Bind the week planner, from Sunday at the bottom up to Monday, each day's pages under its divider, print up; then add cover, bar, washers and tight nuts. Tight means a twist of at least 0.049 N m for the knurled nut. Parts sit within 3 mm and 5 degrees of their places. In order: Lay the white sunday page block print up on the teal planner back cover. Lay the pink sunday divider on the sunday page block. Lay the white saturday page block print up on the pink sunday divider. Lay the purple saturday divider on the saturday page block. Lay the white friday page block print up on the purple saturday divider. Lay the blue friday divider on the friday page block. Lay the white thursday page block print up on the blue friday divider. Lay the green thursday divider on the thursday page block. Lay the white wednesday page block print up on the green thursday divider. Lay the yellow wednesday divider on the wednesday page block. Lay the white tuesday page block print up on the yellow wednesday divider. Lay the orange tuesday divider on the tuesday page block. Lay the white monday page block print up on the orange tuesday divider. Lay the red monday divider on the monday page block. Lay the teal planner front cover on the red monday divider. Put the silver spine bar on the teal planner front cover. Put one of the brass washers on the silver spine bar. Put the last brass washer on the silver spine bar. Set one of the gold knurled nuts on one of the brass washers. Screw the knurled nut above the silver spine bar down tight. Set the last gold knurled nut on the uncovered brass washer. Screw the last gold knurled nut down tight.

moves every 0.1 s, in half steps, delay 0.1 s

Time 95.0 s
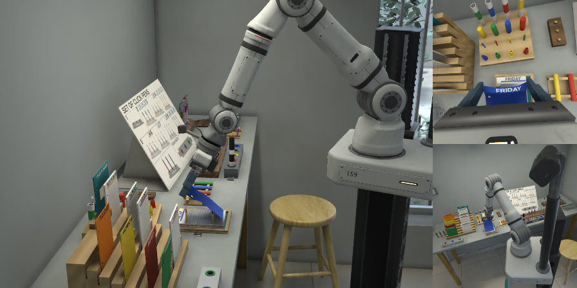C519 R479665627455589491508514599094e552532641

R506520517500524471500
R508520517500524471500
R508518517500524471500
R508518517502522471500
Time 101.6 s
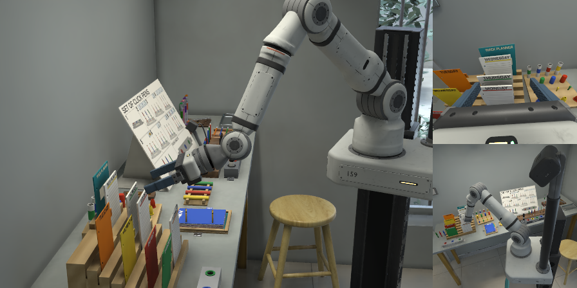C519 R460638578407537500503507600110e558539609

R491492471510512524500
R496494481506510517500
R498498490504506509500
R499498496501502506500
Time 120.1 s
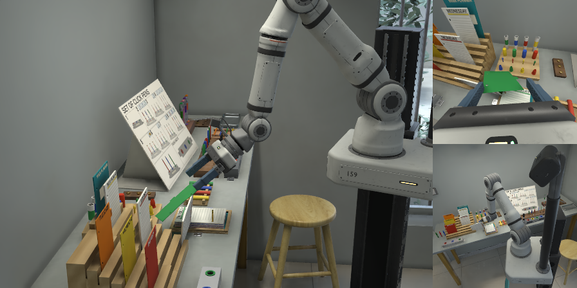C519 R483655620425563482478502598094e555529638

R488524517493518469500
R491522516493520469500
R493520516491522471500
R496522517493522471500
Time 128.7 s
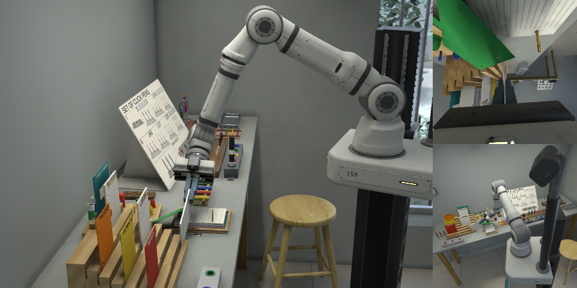C519 R483662604486550415599504486004e535550654

R497488486514500497500
R496488482517500494500
R493486479521500493500
R492486475523500495500
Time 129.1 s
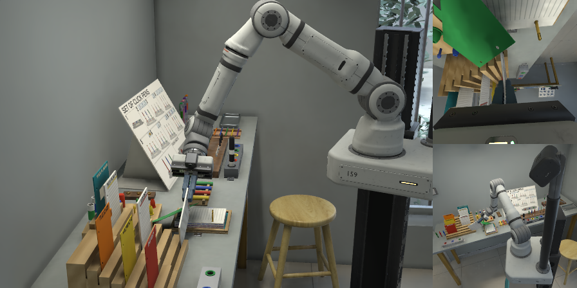C519 R482660600488560421599502487004e539546649

R494486475523500495500
R494488475523500495500
R494488473523500495500
R493490471523498495500
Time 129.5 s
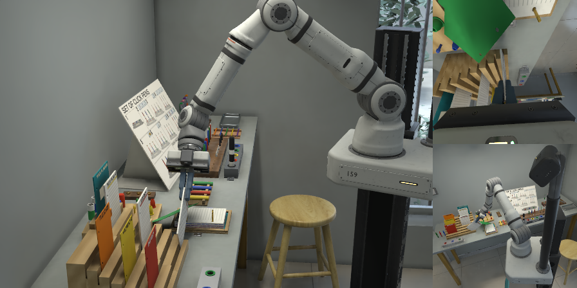C519 R480657595491573433599500487004e543541643

R493490471523498495500
R494492473526500496500
R496494472524500497500
R497496470524500497500
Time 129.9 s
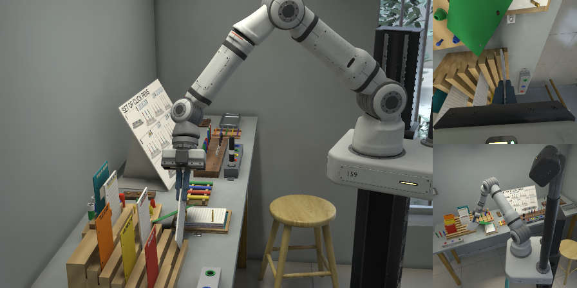C519 R479655589495585447599499488004e546539636

R497496470524500497500
R497498468524500497500
R495500470524500497500
R495502470524500499500
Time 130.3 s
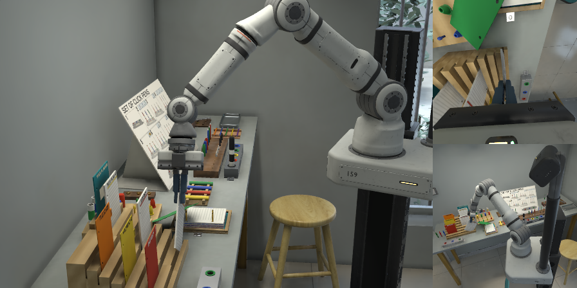C519 R478654582497593463599498488004e548540628

R496504472524500499500
R496504472522500497500
R496506474520502497500
R497506478516500498500
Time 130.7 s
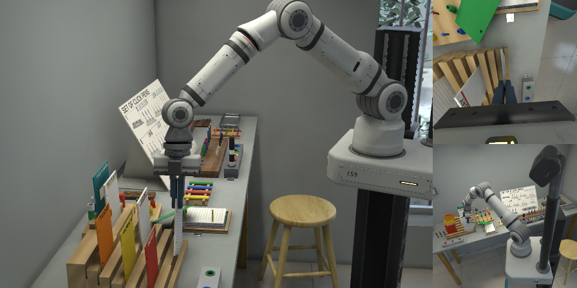C519 R477654576499598481599499488004e548544620

R500506482514500499500
R498506484512500497500
R498508484512500497500
R498508484512500499500
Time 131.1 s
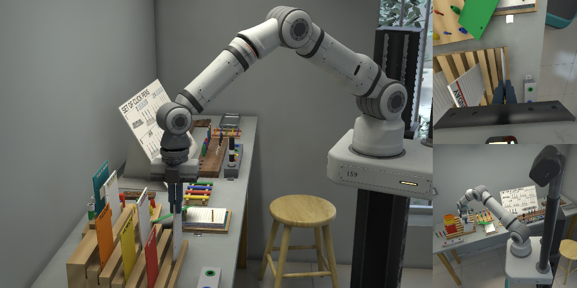C519 R477655572500600493599499488004e547548614

R498508484514500499500
R498508484514500499500
R498508484512500499500
R498510484512500497500
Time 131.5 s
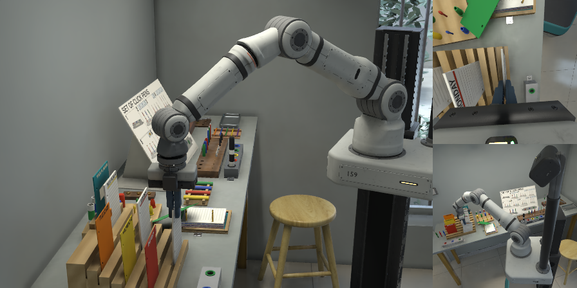C519 R476657568501600504599499488004e546554609

R499510486512500497500
R498510484512500497500
R499510486512498499500
R497510488510498500500
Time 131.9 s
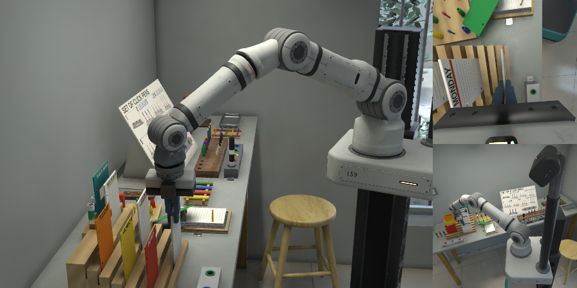C519 R476658565503599514599499487004e545561604

R500508490508500498500
hold
hold
hold
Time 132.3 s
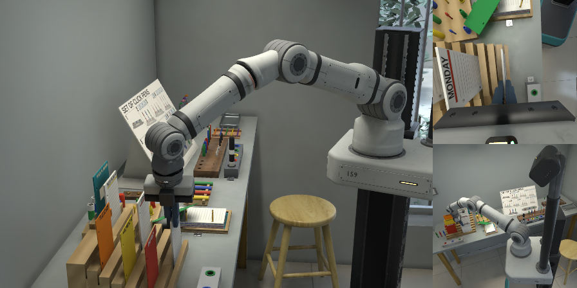C519 R476659563504598521599499488004e544567600

R500502500500500500516
hold
hold
hold
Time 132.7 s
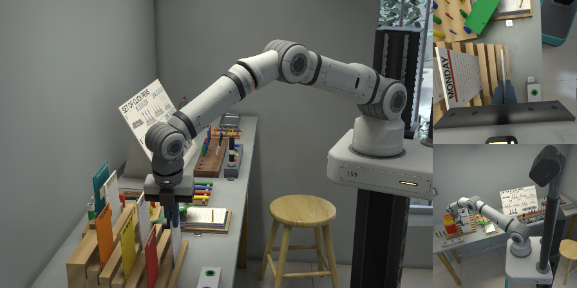C519 R476659563504598521599499488004e544567600

hold
hold
hold
hold
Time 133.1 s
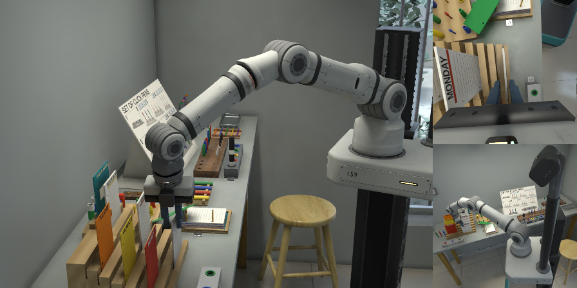C519 R476660563504598521599499488020e544567600

hold
hold
R500488498
R499476496
R500460492
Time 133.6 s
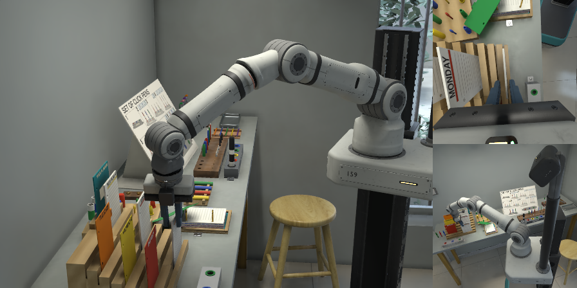C519 R476658563504598521599499488020e544566600

R500454492496500499500
R503464495487500499500
R509482504479500499500
R514494509471500498500
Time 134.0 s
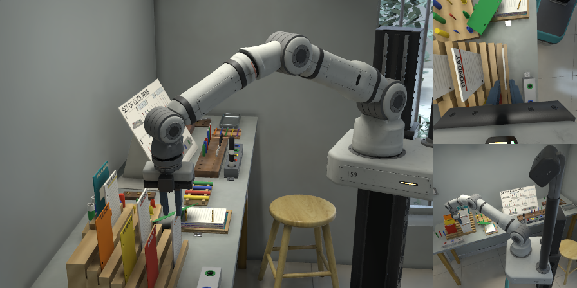C519 R476651561504599515599498488020e546562602

R517498511466502502500
R515498513466506506500
R515498513467508508500
R515498513469510509500
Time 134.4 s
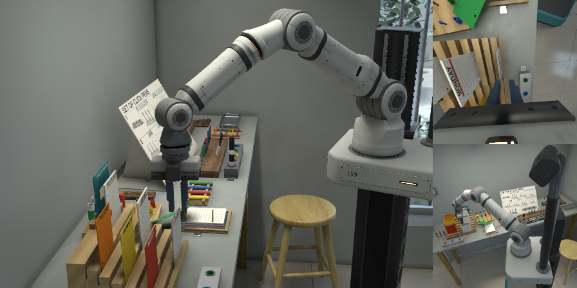C519 R479650564502600491599497486020e549549610

R516498515472512513500
R514498517475516518500
R514498517478518521500
R513496520483518522500
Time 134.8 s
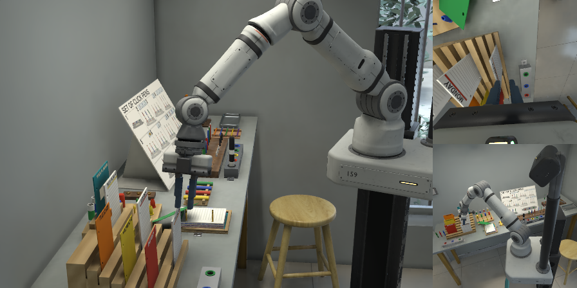C519 R482650567489595471597504476020e554538618

R511496522487518524500
R512498524492520527500
R512498526498520527500
R513498528504520528500
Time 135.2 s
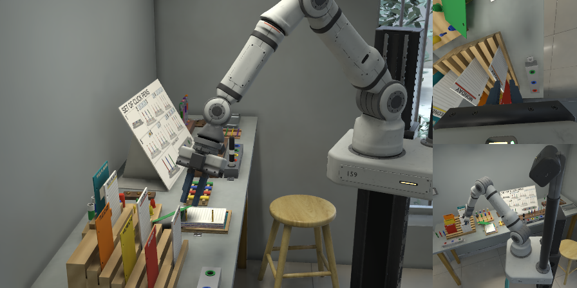C519 R485649572467588467590519461020e560530622

R512496526506520527500
R512498526510518526500
R511502530516518525500
R508508533521518522500
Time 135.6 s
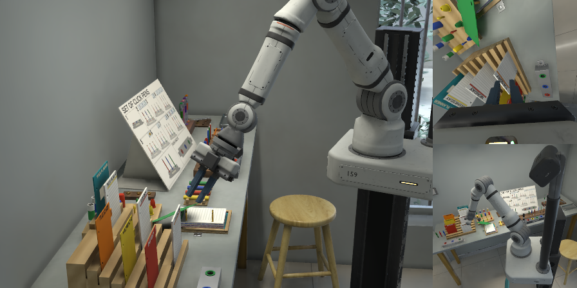C519 R487649578446581478578539451020e566526621

R504512534523518519500
R498520535522518517500
R496526536522516515500
R494530536524516513500
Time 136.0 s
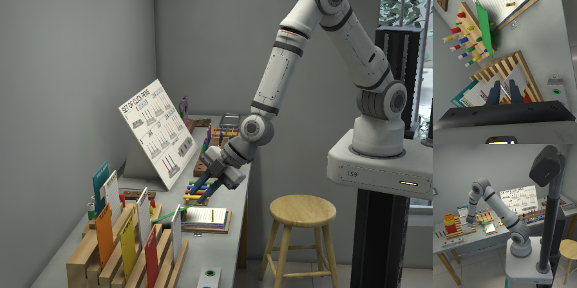C519 R488652585433575499565557450020e567528615

R494530536525518511500
R492530537525518509500
R494530536525516509500
R494528536525516509500
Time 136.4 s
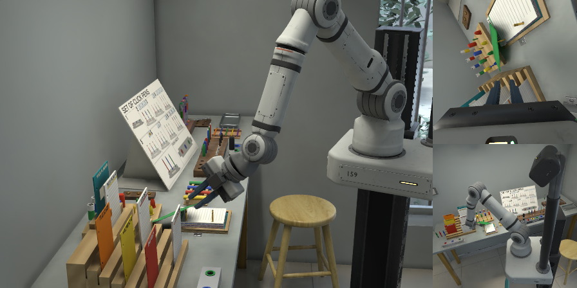C519 R486659593429568520554571454020e563535609

R495526534527518508500
R495526534526518506500
R495526534526518506500
R494526534524518505500
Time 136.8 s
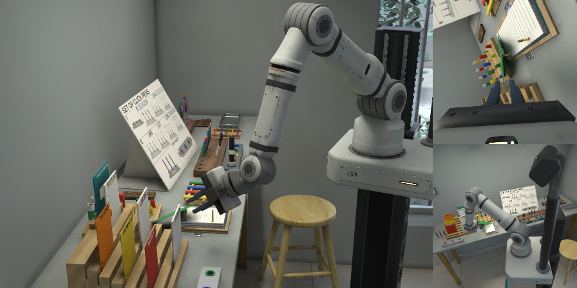C519 R485665601430558542545581463020e558545602

R493524530519516504500
R487520525513510503500
R486514518
R490508510
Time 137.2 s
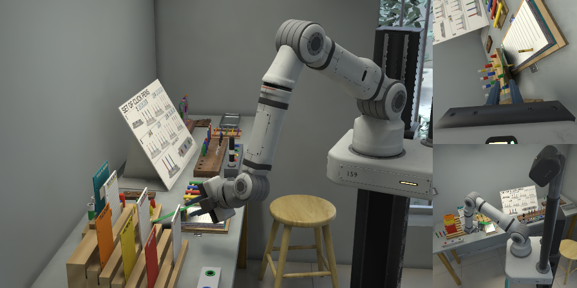C519 R483669607433550555539587469020e553554599

hold
hold
hold
R495504505
R486508511
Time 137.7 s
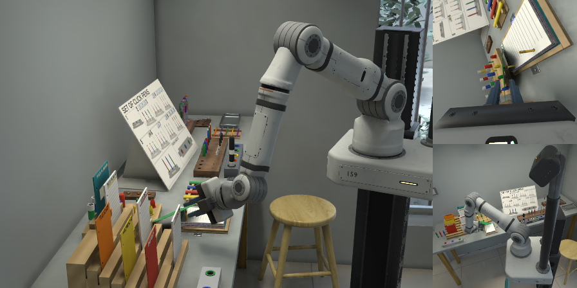C519 R482670608433550555539587469020e552555599

R479514517498502500500
R478516519
R480514519498502500500
R483510514
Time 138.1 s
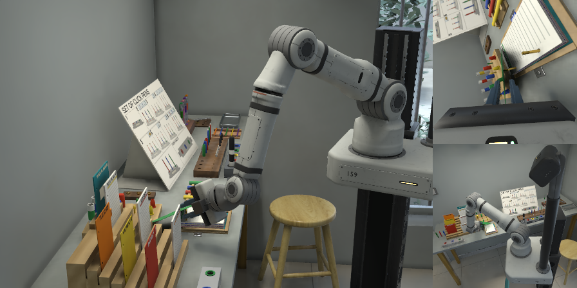C519 R478673611433550555538587468020e549558601

hold
R498502502
hold
R500500502500500500497
hold
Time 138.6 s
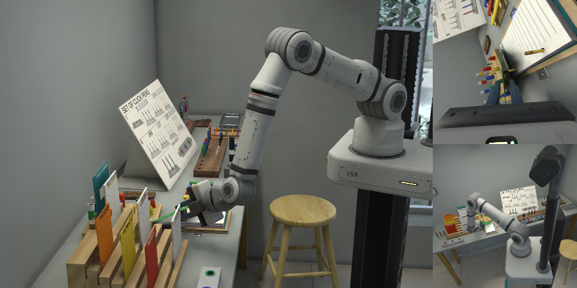C519 R476674613434550555538586467020e547559602

R500498500
R500498500500500500497
hold
R500500500500500500497
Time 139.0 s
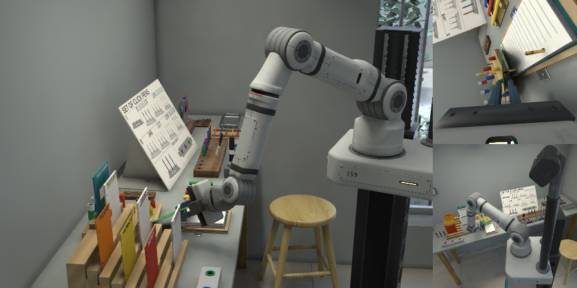C519 R476674613434550555538586467014e547559602

hold
R500500500500500500497
hold
R500500500500500500497
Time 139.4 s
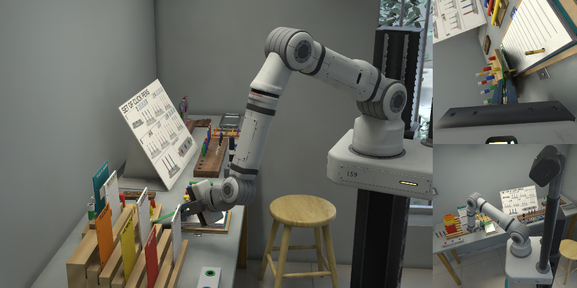C519 R476674613434550555538586467005e547559602

hold
hold
hold
hold
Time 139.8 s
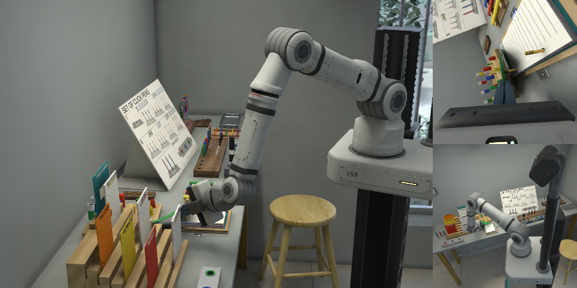C519 R476674613434550555538586467002e547559602

R502488500500500500507
R502476500
R503458497
R505444497
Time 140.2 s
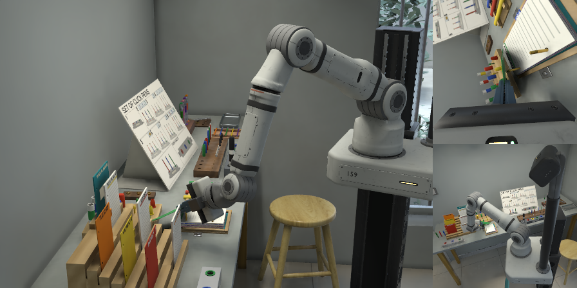C519 R477671613434550555538586468002e548557603

R507438496498498500500
R507440496498496498500
R510456491496488493500
R514474489493478487500
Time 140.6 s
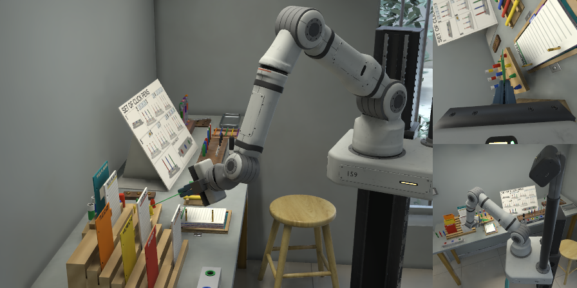C519 R478658611433552553540586467002e553547606

R518484488489472486500
R520490489488472484500
R522492487488470482500
R521492485487470480500
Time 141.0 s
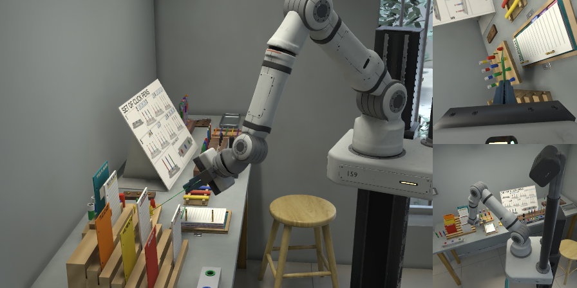C519 R482655609430563535555578471002e559537612

R522492487487470480500
R524492486487470480500
R526490486487470480500
R526488486487470480500
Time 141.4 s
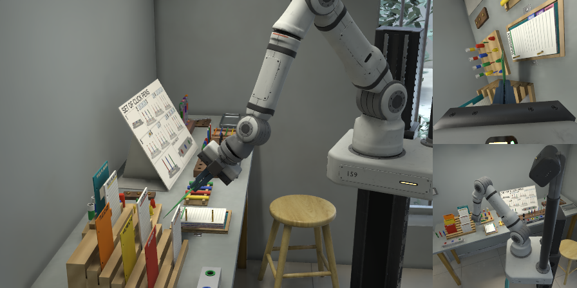C519 R487653606435575513572566478002e563528620

R526488486489468480500
R526490488492468481500
R526490488492470481500
R528490487493470479500
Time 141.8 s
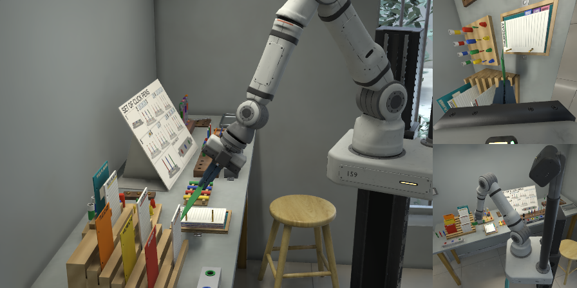C519 R492651603445583493584554492002e568522627

R528488487496468481500
R528488487497468480500
R526490488499468480500
R524494488501468479500
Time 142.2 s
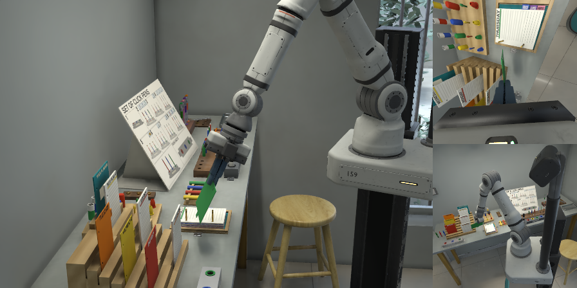C519 R499648600462590479590541511002e570519633

R520500489502468481500
R516504488504468481500
R511508487506468480500
R507512486508468482500
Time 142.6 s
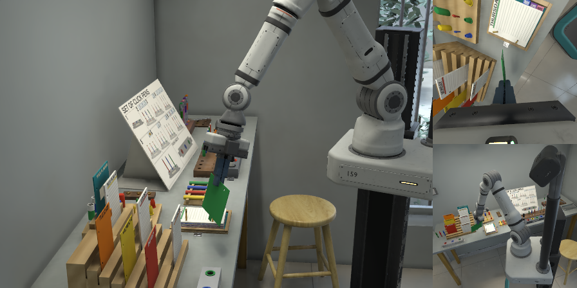C519 R503649597481595474590527534002e569520634

R505516485508468482500
R505518485510470481500
R503518487512470483500
R504518489512470483500
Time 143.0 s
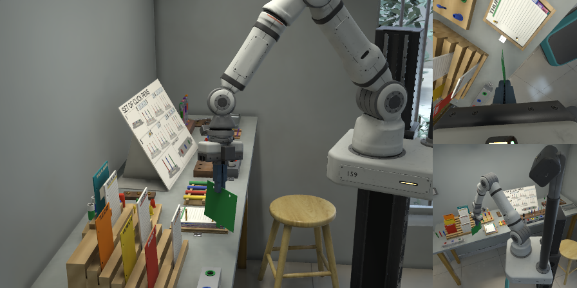C519 R504652594500598479582512556002e563525631

R502518489515470484500
R500518490517470484500
R502516489517470484500
R502516489517470486500
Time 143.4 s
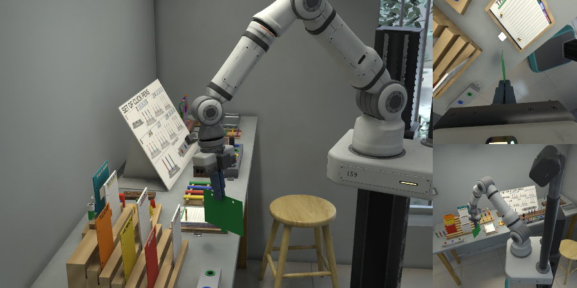C519 R504656592516598492568495573002e557532625

R500516492520472487500
R500516492522472487500
R500516492522474487500
R499514494524474488500
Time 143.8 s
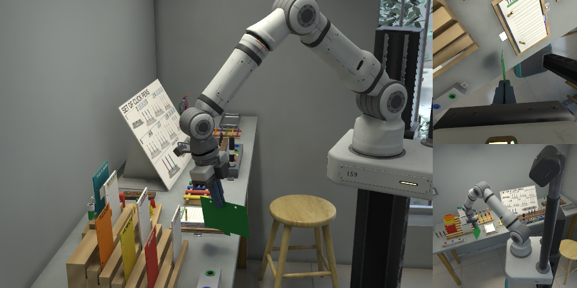C519 R504659590526596511549477584002e552540618

R499514494526474488500
R498514492526476488500
R498514492526476490500
R497512495527476492500
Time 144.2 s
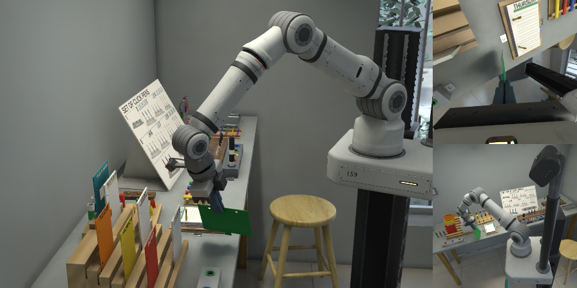C519 R504663589530589534530457585002e548550609

R497512495529478491500
R497512495529480493500
R496516493527482494500
R497520495521486495500
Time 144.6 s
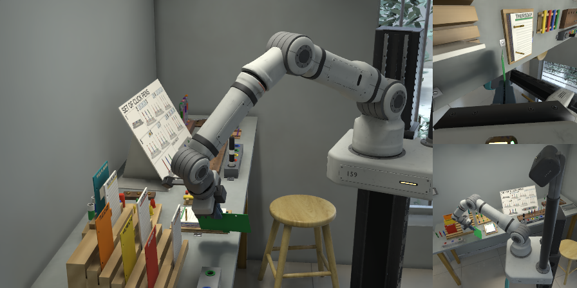C519 R503665587527578556514439578002e547562600

R498524498514492499500
R498522500506496501500
R500514500
hold
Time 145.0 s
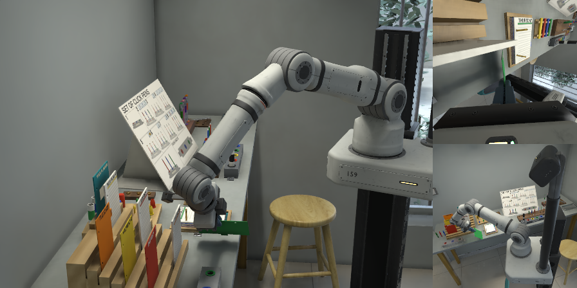C519 R503670587525572565509432573002e546571595

hold
hold
R499506494
R499514488
R498524482
